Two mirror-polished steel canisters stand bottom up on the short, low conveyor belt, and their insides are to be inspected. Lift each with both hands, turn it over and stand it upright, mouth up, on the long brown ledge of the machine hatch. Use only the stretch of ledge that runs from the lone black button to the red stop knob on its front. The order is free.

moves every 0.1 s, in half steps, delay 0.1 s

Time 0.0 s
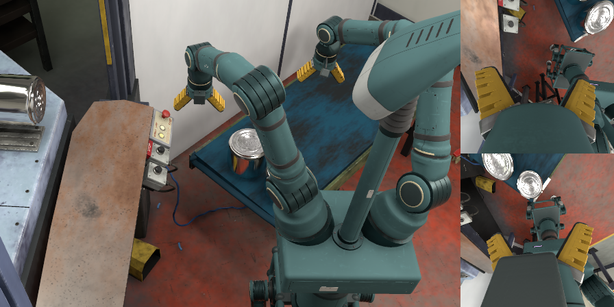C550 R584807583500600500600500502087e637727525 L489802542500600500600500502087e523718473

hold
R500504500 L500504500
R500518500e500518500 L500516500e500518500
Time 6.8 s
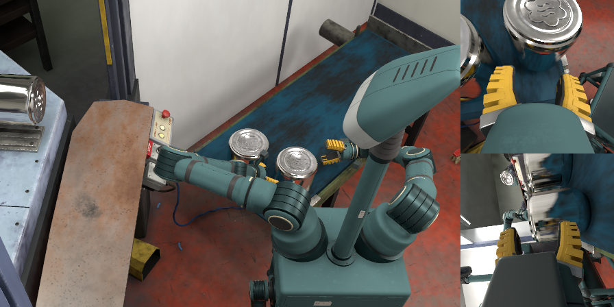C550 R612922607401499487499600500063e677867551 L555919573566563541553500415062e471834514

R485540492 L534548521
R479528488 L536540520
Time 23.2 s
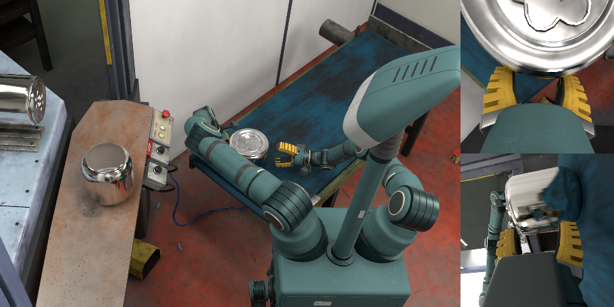C550 R567931609401500510500600500063e636861560 L516929611546589498495500400062e493838542

R479506503 L536502496
R477502502 L533500495
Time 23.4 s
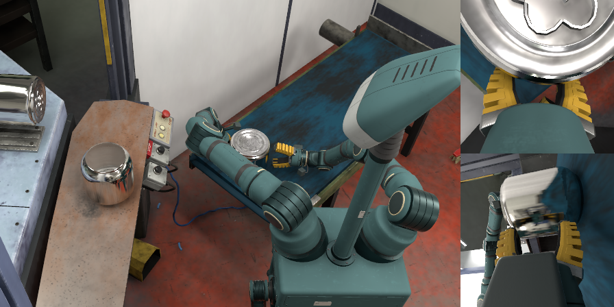C550 R564932609401500510500600499063e634863559 L519930611546589498496500400063e494838543

R479500501 L525498497500500500497
R480500501500500500496
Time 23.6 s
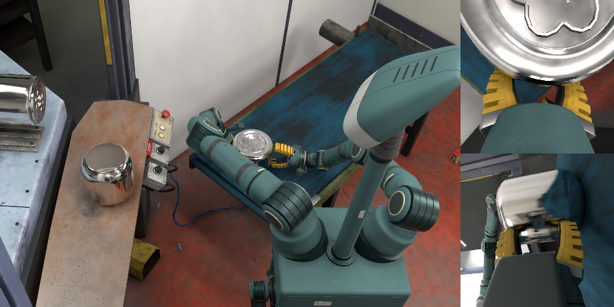C550 R563932609401500510500600500064e633864559 L520930611545590499496500400064e494837543

R479498499
R479498499
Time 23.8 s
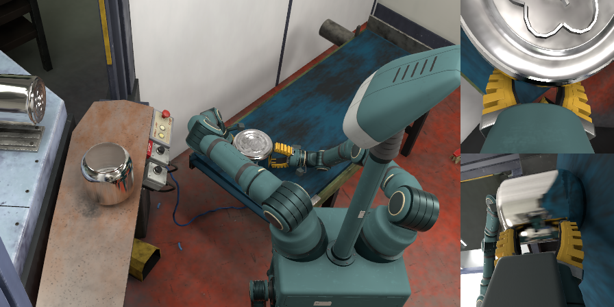C550 R563932610400500510500600500064e633865558 L521930611544590499497500400064e494836543

L523502498498502496500
hold
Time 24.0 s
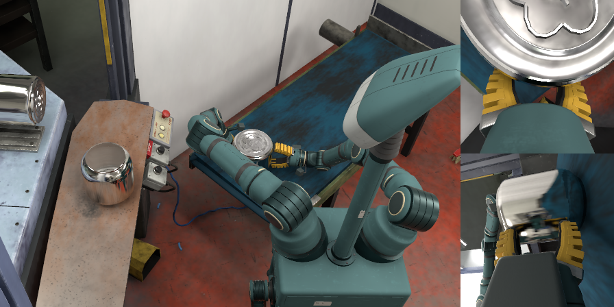C550 R563932609400500510500600500063e633865558 L521930611544590499497500400064e494836543

L523500498498502496505
hold
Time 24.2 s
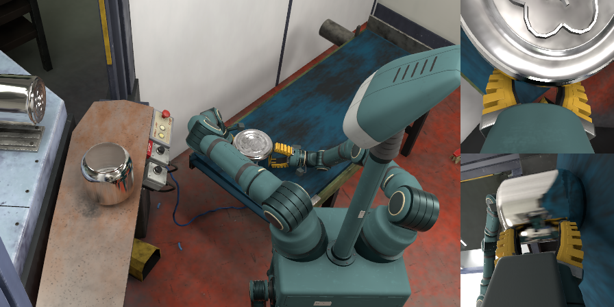C550 R563932610400500510500600500063e633865558 L521930611544590499497500400064e494836543

hold
hold
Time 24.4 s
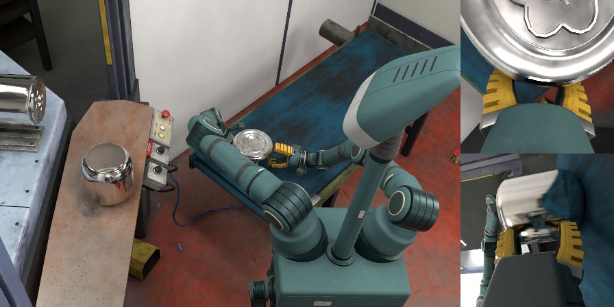C550 R563932610400500510500600500063e633865558 L521930611544590499497500400064e494836543

L523500498498504496507
hold
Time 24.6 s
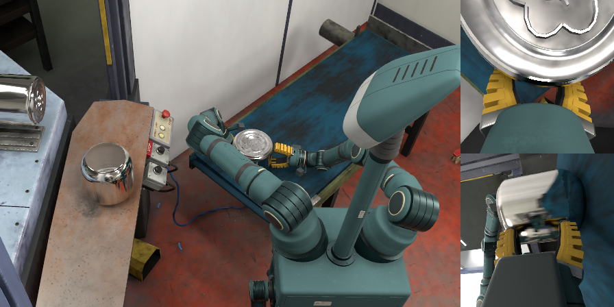C550 R563932610400500510500600500063e633865558 L521930611544590499497500400064e494836543

hold
R479492497497500499500 L523494491497498495500
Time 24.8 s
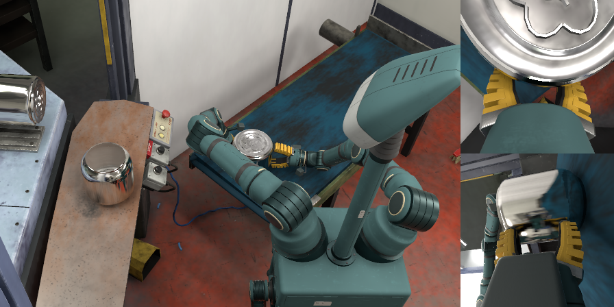C550 R563932609400500510500600500063e633865558 L521930611544590498497500400064e494836543

R479482492493498499500 L524486484493494490500
R480468485488496499500 L524470475487492486500
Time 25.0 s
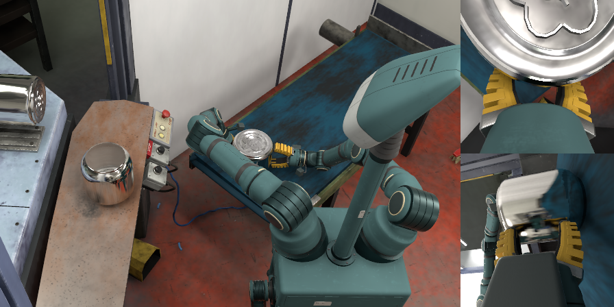C550 R563932609400500510500600499063e633864559 L521929610545589498498499400064e494836543

R479456479484496499500 L524460466483490484500
R478446473479494499500e496422524 L524450458481486478500
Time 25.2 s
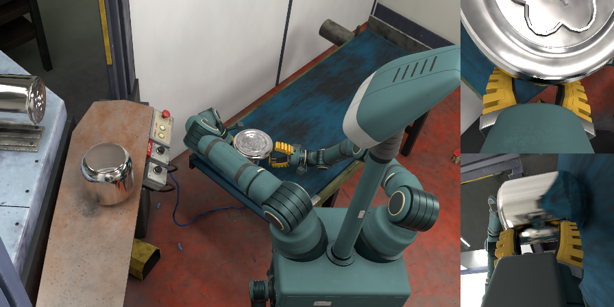C550 R563929608400500508500600495063e635860561 L521927608548588496501495400064e492834541

R477438466477492498500 L523442451476484474500
R476434463474492497500 L522436449474482473500
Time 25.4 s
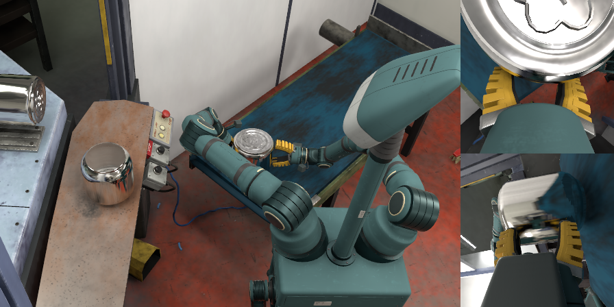C550 R563924606400501507500599488063e636852563 L521922603554584494506488401064e488831538

R477434462473492495500 L525438450475482474500
R477434460475490494500 L523438451475482474500
